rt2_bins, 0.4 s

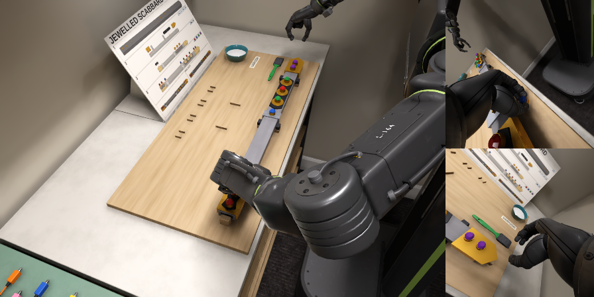R 431 -385 125, 0 -1 -100, 100 1 0, 28, tips 12 19 104, 20 59 105, 6 60 105, -9 34 55, -18 33 50. L 370 241 30, 0 0 -100, 25 97 0, 11, tips 13 -26 104, 20 -49 106, 5 -51 105, -8 -33 52, -17 -33 47. Base. Camera 237 763 744, 28 -64 -71, -93 -37 -3

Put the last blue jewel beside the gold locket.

0 128 128 128 128 128 128 165 128 128 128 128 128 128 128 128 128 128 128 128 128 128 128 130 127 171 130 128 152 255 128 127 127 128 128 128 128 129 127 128 128 126 128 128 126 128 128 128
